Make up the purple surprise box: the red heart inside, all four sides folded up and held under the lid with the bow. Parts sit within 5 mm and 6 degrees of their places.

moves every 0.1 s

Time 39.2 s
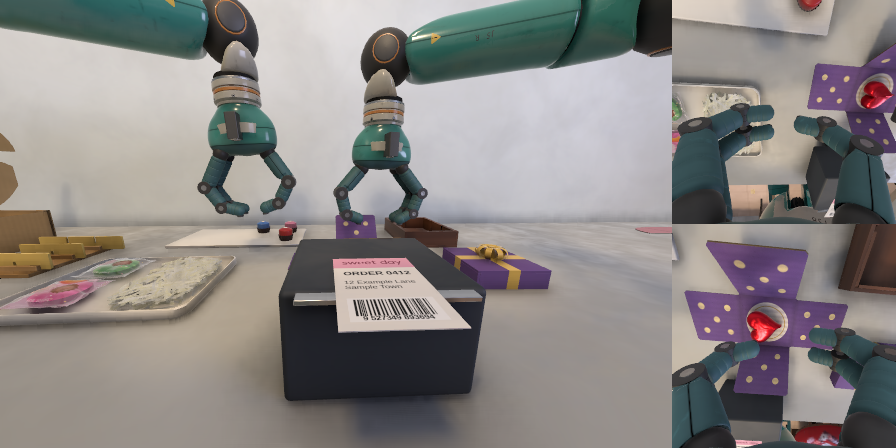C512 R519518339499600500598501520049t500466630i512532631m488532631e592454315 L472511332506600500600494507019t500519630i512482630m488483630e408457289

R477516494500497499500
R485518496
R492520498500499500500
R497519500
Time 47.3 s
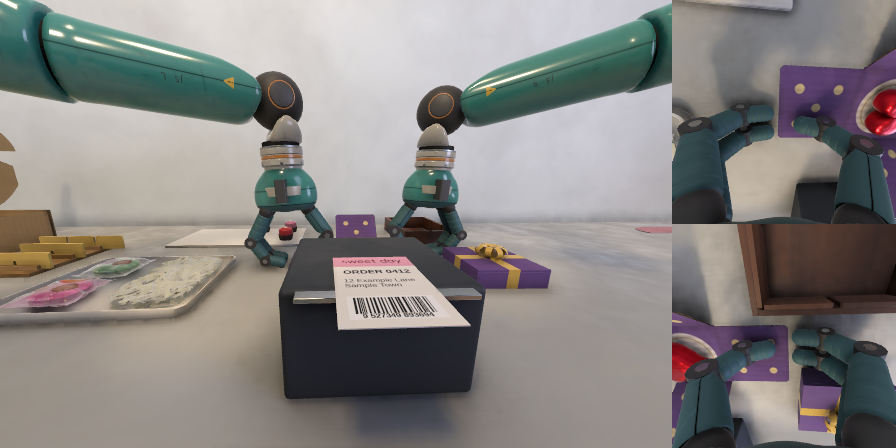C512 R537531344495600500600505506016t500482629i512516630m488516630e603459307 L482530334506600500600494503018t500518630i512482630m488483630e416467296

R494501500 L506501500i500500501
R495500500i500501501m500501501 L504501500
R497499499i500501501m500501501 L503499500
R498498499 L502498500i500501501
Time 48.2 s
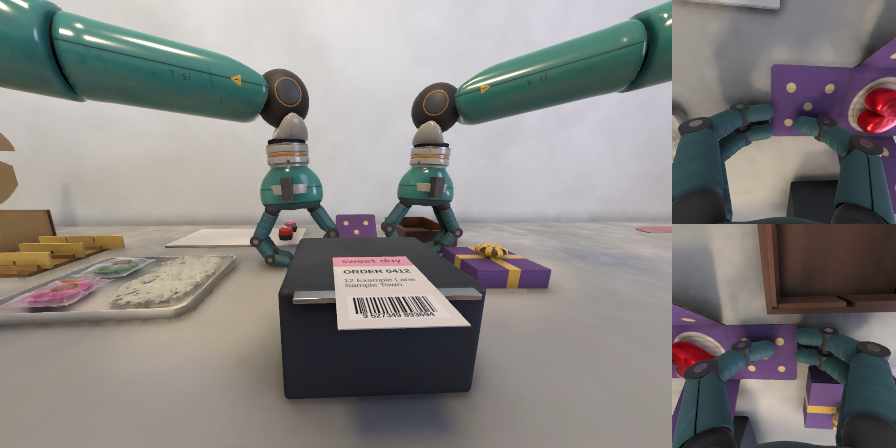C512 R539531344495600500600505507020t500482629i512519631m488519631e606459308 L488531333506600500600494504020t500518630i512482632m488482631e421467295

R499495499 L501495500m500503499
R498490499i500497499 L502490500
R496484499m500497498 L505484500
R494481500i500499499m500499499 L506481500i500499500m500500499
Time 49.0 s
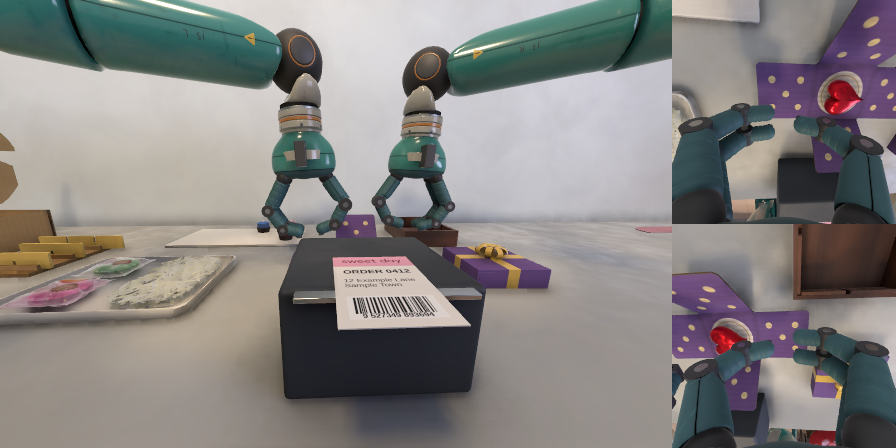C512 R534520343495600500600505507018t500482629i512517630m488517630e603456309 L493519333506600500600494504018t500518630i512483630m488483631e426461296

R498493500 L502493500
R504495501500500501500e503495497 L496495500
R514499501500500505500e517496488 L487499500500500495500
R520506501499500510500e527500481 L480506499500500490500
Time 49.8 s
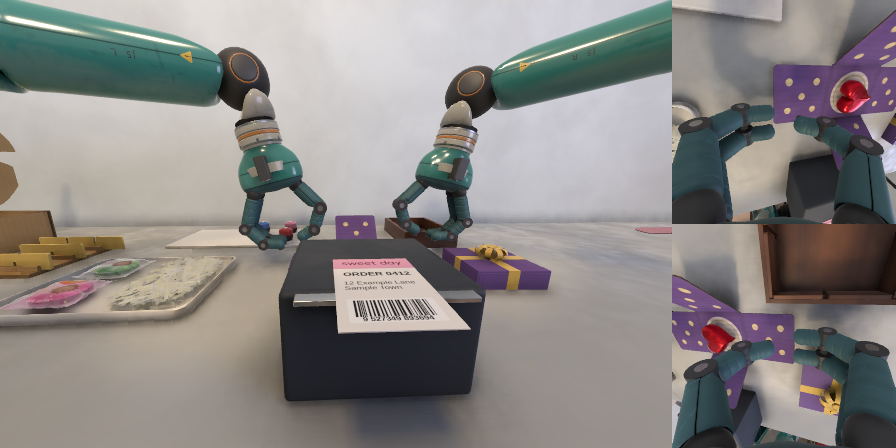C512 R541525343474596498596526507018t500482629i512517630m488517630e615457300 L485524333526596501596474504018t500519630i512483630m488483631e409469290

R502511501500500505500 L499512500500500494500
R501503500
hold
hold
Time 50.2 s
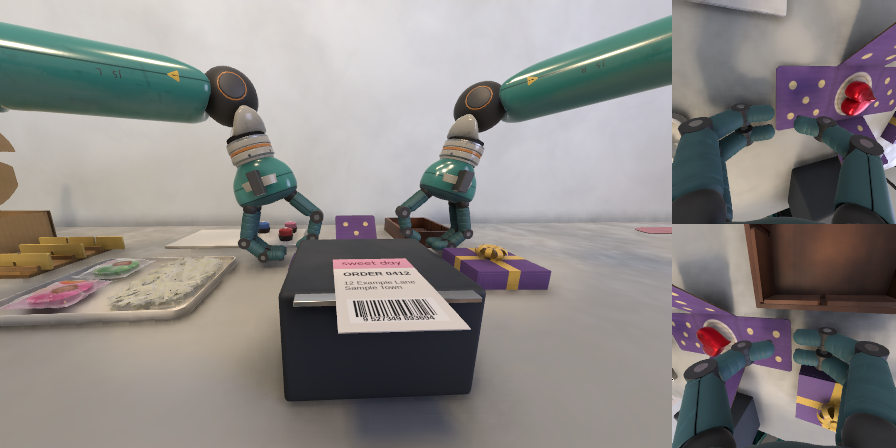C512 R542528344469595498595531507018t500482629i512517630m488517630e617458299 L485527333531595501595469504018t500519630i512483630m488483631e407472288

R499502500500500496500 L500501500500500505500
R498504499500500490500 L501503499499499511500
R498505498501500485500 L502504499499499515500
R498506498502500483500 L502506499499500517500
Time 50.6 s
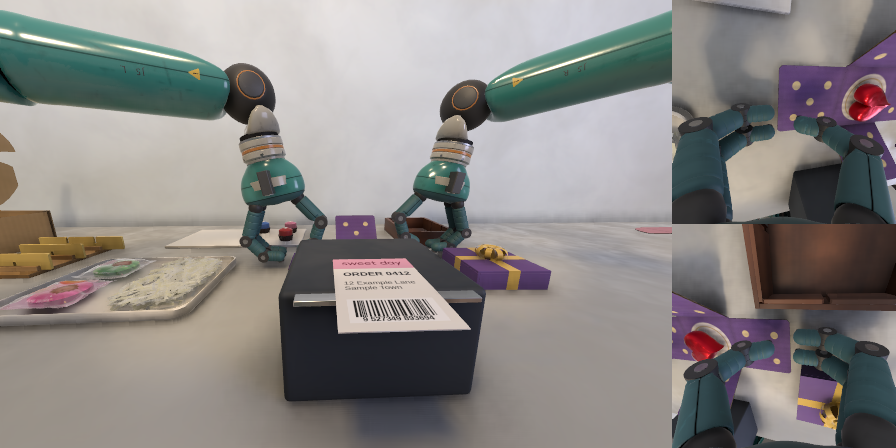C512 R541530343482598499598518507018t500482629i512517630m488517630e612459303 L485528333518598500598482505018t500519630i512483630m488483631e413469292

R499507499501500487500 L501507499500500513500
R499508499500500493500 L501507499500500507500
R499506500 L500506500
R500505500 L501505500
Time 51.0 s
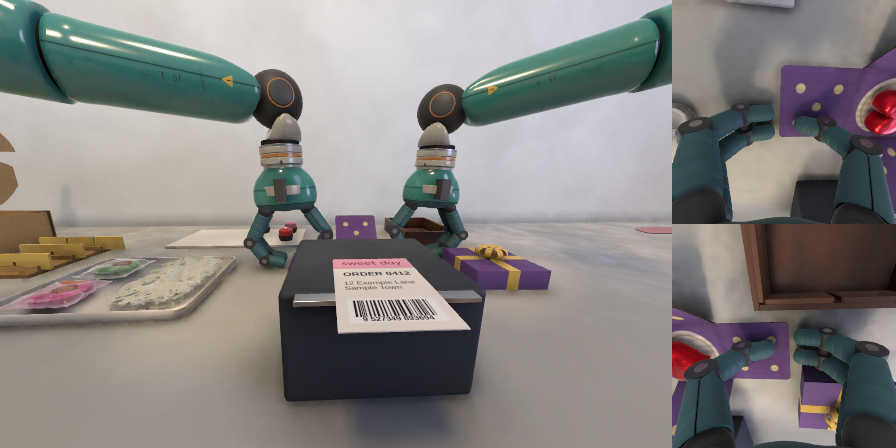C512 R541532343494600500600506507018t500482629i512517630m488517630e608460306 L485531332505600500600495505018t500519630i512483630m488483631e419468294

hold
Rm500501501 L500502499
Rt500500501
hold
R500502500i500501501 L501502500i500500501
R497502500 L504502500m500499501
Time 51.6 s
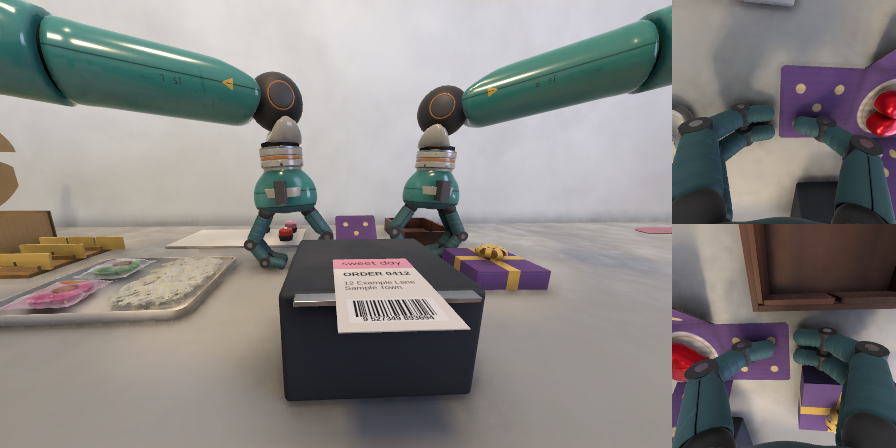C512 R537532344495600500600505506018t500482629i512517630m488517630e604459307 L482531334505600500600495504018t500518629i512483630m488483630e415468296

R494502500m500501502 L507502500
R493502499t500499501i500500502 L507502500
R494501499 L505501500
R496499499i500500501m500501501 L503499500
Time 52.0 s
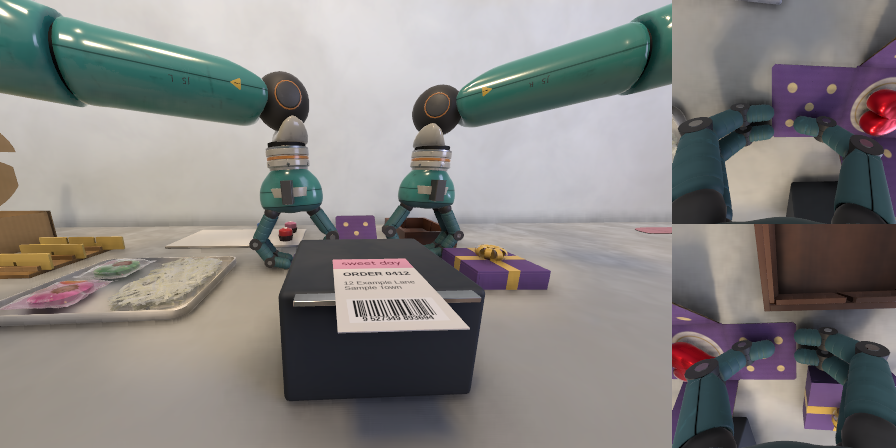C512 R536531344495600500600505506019t500482630i512518631m488518631e602459308 L484531334505600500600495504019t500518630i512482631m488482631e417468297

R498497499 L502497500
R498496499i500498499 L502495500
R498494500t500500499m500498499 L502493500i500502499m500501499e502493501
R498492500i500497499 L502492500i500503499m500502499
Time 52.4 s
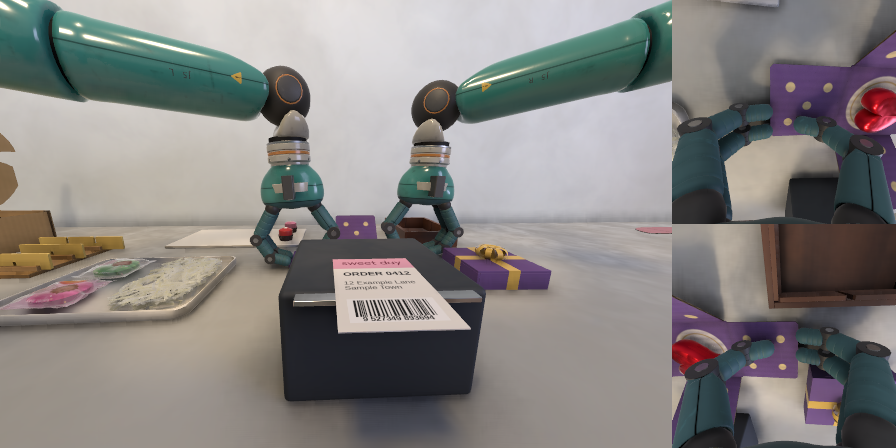C512 R539531343495600500600505507021t500481630i512520632m488520632e606459307 L488530332505600500600495505020t500518630i512481632m488481632e421467295

R498491500i500496498m500497498 L502491500
R498494499 L502494500i500504498m500503498
R498497499i500496498m500496498
Ri500496498
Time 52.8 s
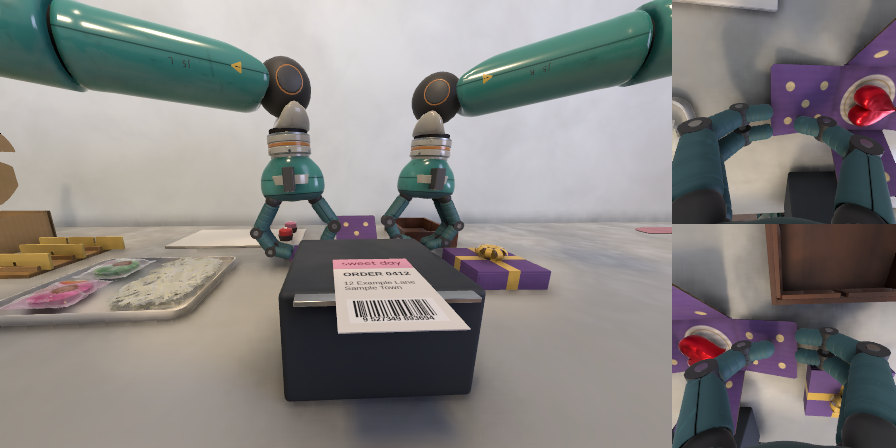C512 R539528343495600500600505507020t500482629i512519631m488519631e606459307 L488527332505600500600495505020t500519630i512481631m488481631e421466295

Li500504498m500503498
R498499500i500495498m500496498 L502499500
R496495500 L503495500i500504498m500503498
R495491499i500495498m500496498 L505490500i500504498
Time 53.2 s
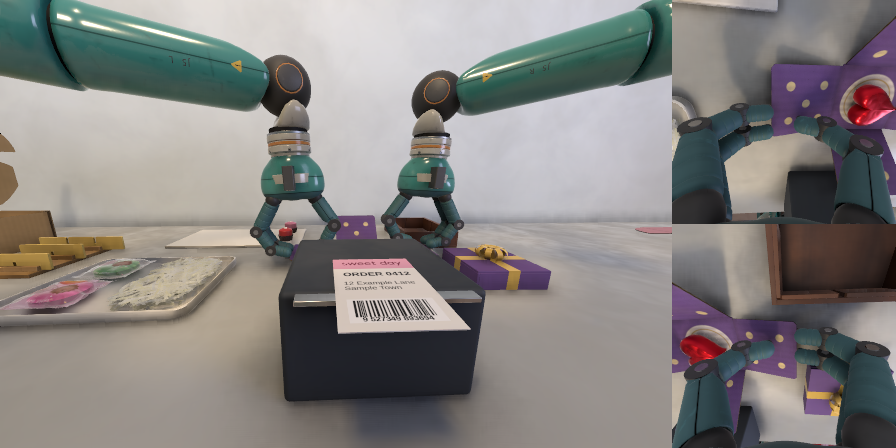C512 R539527343495600500600505507019t500482629i512518631m488518631e606458307 L488526332505600500600495505020t500519630i512482631m488482630e422465295

R493488499m500496498 L507488500m500503499
R491488499 L508488500i500504499m500503499
R490488499 L510488501
R489489498m500496499 L511489501i500505499m500503499
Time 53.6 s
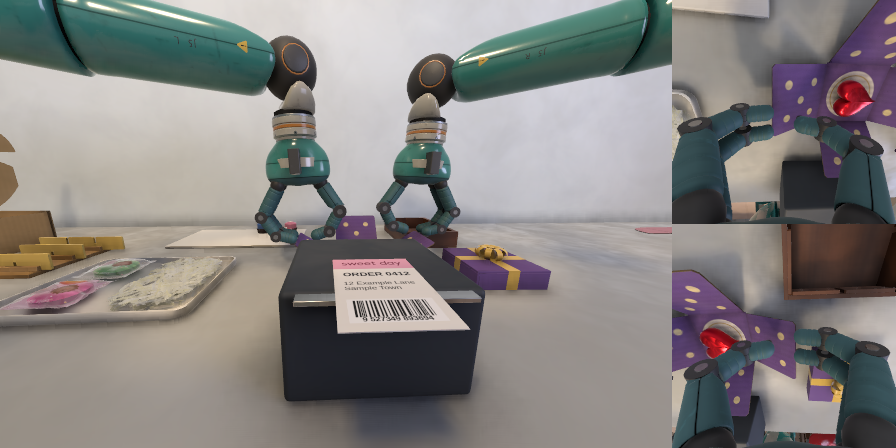C512 R532521344495600500600505506018t500482629i512517630m488517630e601456308 L487520334505600500600495504019t500519630i512482630m488482630e420462297

R489491498 L511490500
R490493498i500496499e492495503 L510492500m500503500
R494494499 L505494500
R502496499 L498496500500500499500i500503500
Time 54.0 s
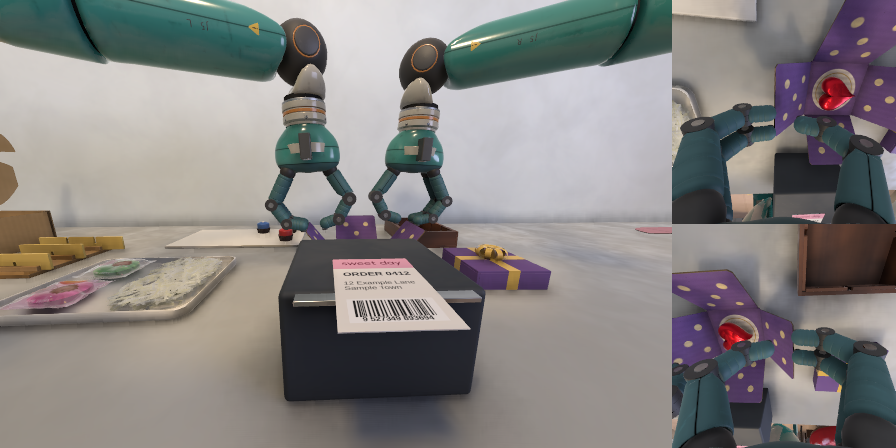C512 R533518342495600500600505507016t500482629i512515629m488515629e603455309 L494517333505600500600495505016t500519630i512485629m488485630e426460296

R513500500500500505500i500499500m500500501 L487500500500500495500i500501501m500499501
R520506501499500511500i500503501m500502501 L479506499500500490500i500497501m500498501
R519513502499500513500m500503501 L480513499501500487500
R513519502499500513500i500503501 L487518499501500487500
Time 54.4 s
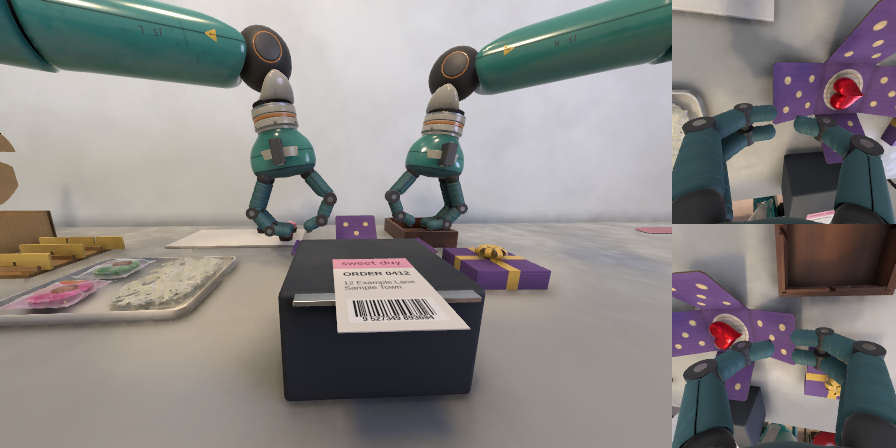C512 R539521343482598499598518507016t500482629i512515630m488515630e612456303 L487519332518598501598482505017t500518630i512485630m488484631e414465292

R507520501499500511500i500502501 L493520500500500489500i500498500m500499500
R504518501500500509500 L497519501500500491500
R502511500500500505500 L498512500500500494500
R501504500500500502500
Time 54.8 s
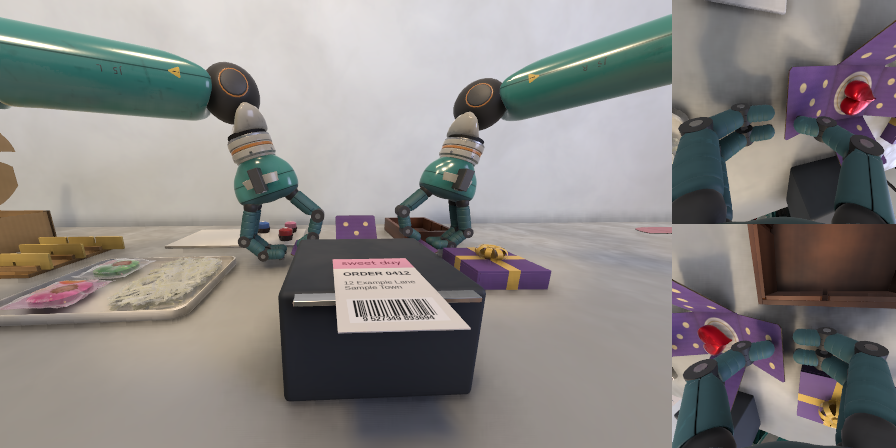C512 R541528343469595498595531507018t500482629i512517631m488517630e617459299 L485527332531595501595469505018t500519630i512483630m488483631e407472288

L500500500
hold
R499500500t500496500i500504500m500504500 L501500500
R496501501500499499500t500488501i500513500m500513500 L503503500500500498500
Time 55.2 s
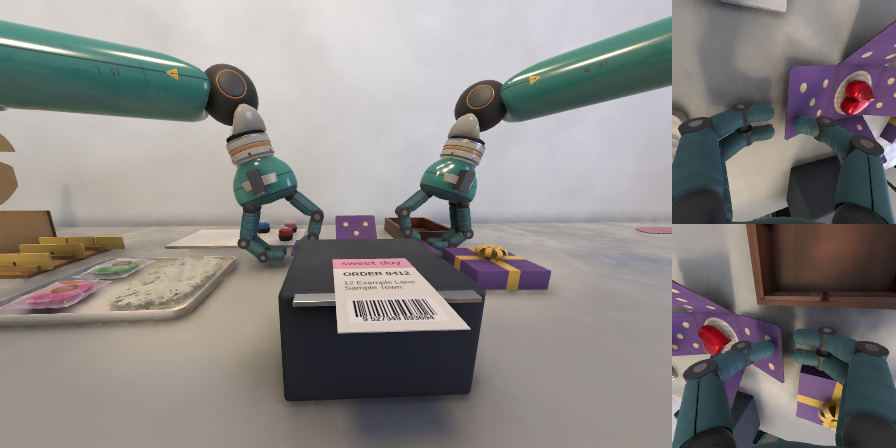C512 R541528343469595498595531507019t500481629i512518631m488518630e617459298 L485527332531595501595469505018t500519630i512483630m488483631e407472288

R492502501t500485503i500515501m500515501 L505506500500499495500
R488503500t500488502 L508506500
R487502499i500506500 L511503500
R488495499t500498500 L510495501
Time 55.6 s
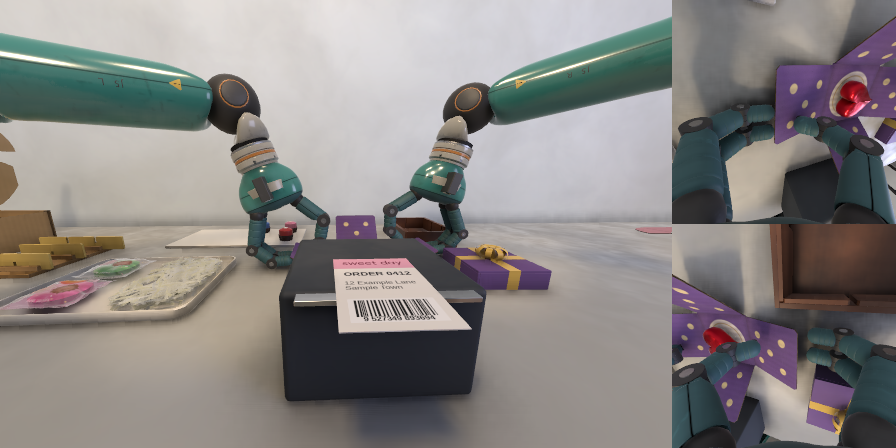C512 R537529343470595498595530508048t500467631i512532631m488531631e614460301 L489529332535593501593464506018t500519630i512483630m488483631e408475289

R489486499t500500499 L508487501
R484480498e492492507 L511481500
R480479498500500501500e490493508 L517479500
R477482498499500504500e490497508 L521481501500501499500
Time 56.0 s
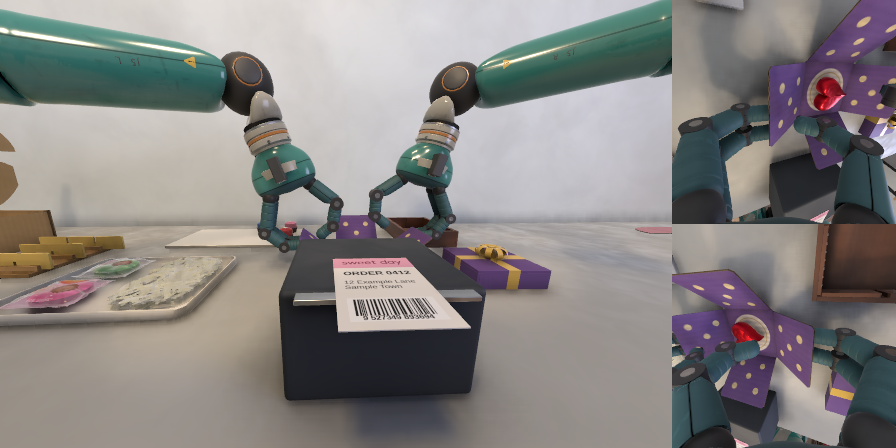C512 R530521342469595498595531508049t500467630i512533631m488532631e611458304 L494521333535593502593465506019t500519630i512483630m488483631e412471291

R475485498499500507500e491499507 L524485501501501497500
R474489498499500510500e496501503 L525491501504500493500
R476493498499500511500 L524495501506500489500
R480498499500500508500 L520499500508501487500
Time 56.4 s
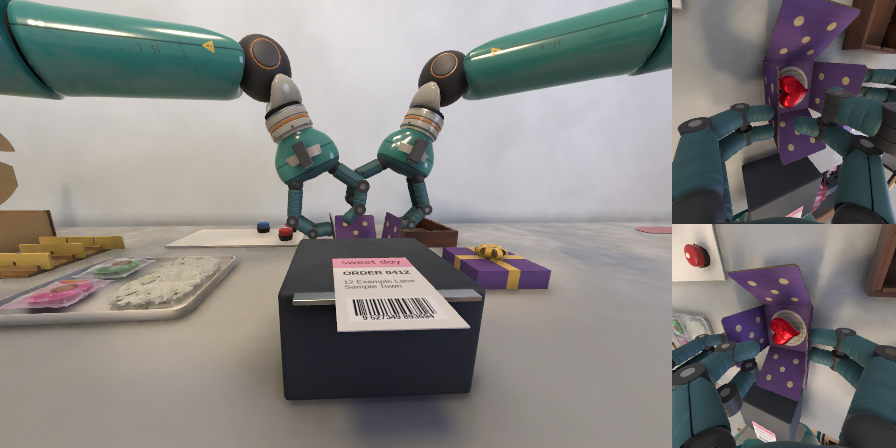C512 R518516341457590497590543507049t500467630i512533631m488533631e608458306 L505517333544589506589455503019t500519630i512482630m488483631e416471293

R485503499500500502500 L515501500509501488500
R490507499500500495500 L509501499509501489500
R494509499501500489500 L505501499508501491500e487509493
R498509500502500485500 L502501500505501493500
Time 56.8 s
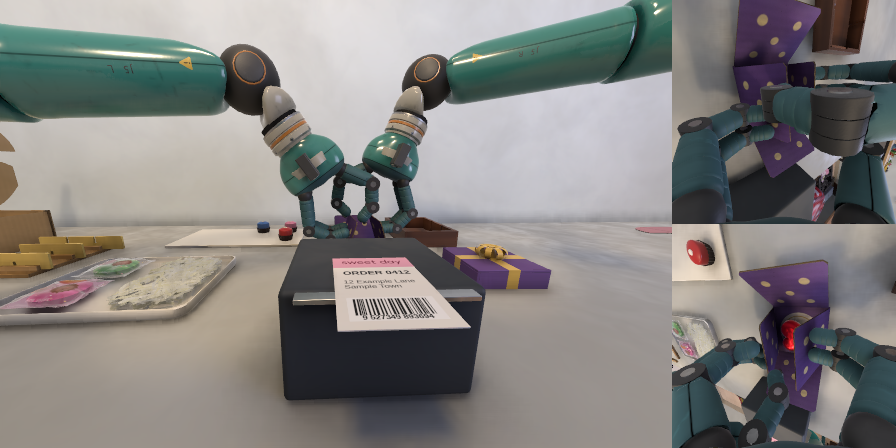C512 R514518341462593497592538507049t500467630i512533631m488533631e603459310 L510517333558580516581442495019t500519630i512482630m488483631e411477290

R500508500501500485500 L500500499503501494500
R501506500501500487500 L495497499502500495500
R502504501501500489500 L491494497501500496500
R501502500501500492500m500499499 L487493494500501497500
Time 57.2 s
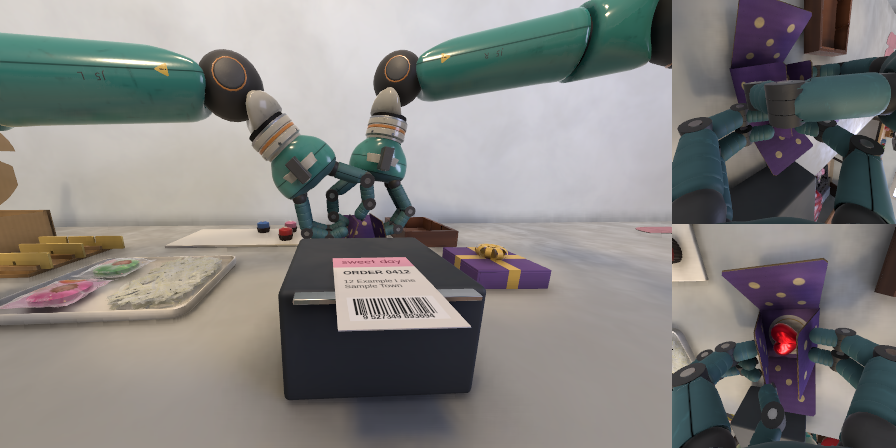C513 R515521341481598499598519508049t500467630i512533631m488533631e594457314 L509515333564574518576436492019t500519630i512482630m488483631e406479287

R500501500501500495500 L483493492499501497500
L476492493497501497500
R500500500500500499500 L471490495495500497500
L471489497494499498500
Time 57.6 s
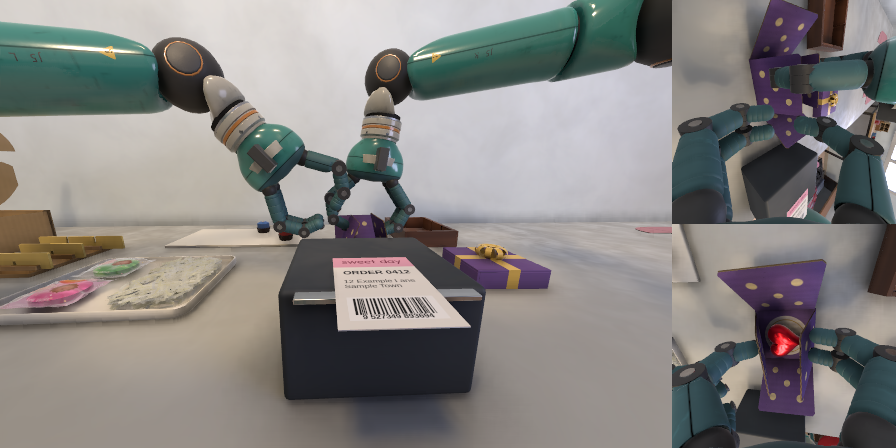C512 R515521341486599499599514508049t500467630i512533631m488532631e592457315 L499512330568572515574432494019t500519630i512482630m488483631e397479281

L475489499494497499500
L482491502489491498500
Rm500500501 L488495504483484496500
L493498505478479495500
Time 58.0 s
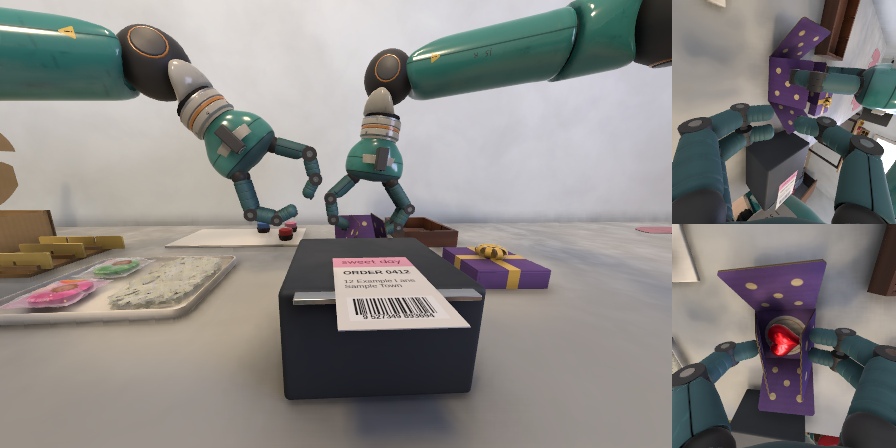C512 R515521341486599499599514508049t500467630i512533631m488532631e592457315 L490508330569572512570430515019t500519630i512482630m488483631e392477278

L495500506474477495500
L496500507473476495500e501493502
L496500507473476495500
Rt500500499 L495501506473476496500
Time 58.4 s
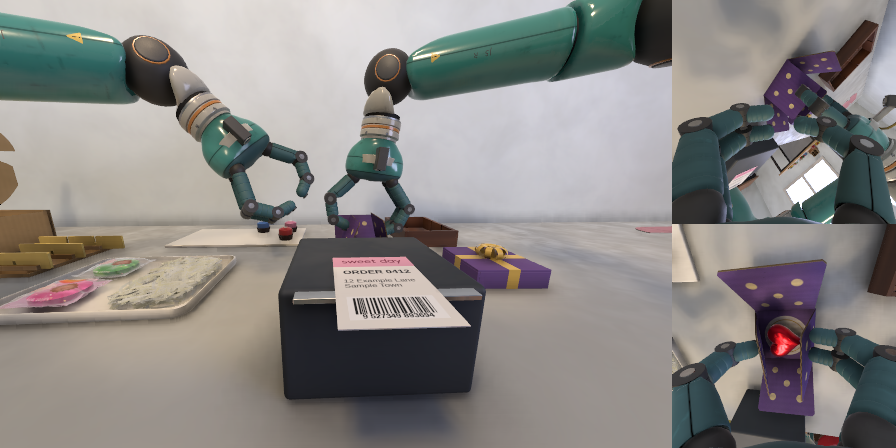C512 R515521341486599499599514508049t500467630i512533631m488533631e592457315 L488507332571570509550441564019t500519630i512482630m488483631e392475278

L496502506472476496500
L497502506472476496500
L499503505473477496500
L501504505474478497500
